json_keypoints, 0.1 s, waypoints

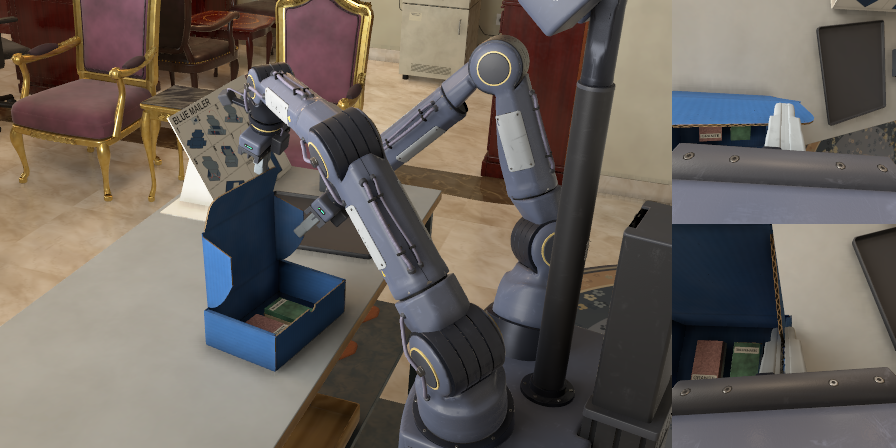R 552 -129 167, 65 8 -76, 12 -99 0, 2. L 608 -66 313, 33 -29 -90, -1 -95 31, 0. Base. Camera -312 1180 945, 46 -77 -44, -85 -52 2
{"right": {"points": [473.7, -138.6, 257.5, 550.4, -117.7, 166.9, 553.1, -139.6, 166.8]}, "left": {"points": [567.9, -30.4, 420.2, 607.9, -75.3, 315.9, 608.0, -56.3, 309.7]}, "base": [0.0, 0.0, 0.000]}

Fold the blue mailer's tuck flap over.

{"right": {"points": [469.9, -137.8, 252.5, 548.9, -119.2, 163.6, 551.2, -139.0, 163.7]}, "left": {"points": [531.4, -29.3, 391.4, 561.1, -74.7, 283.9, 561.3, -55.5, 277.8]}, "base": [-0.2, 0.6, 0.000]}
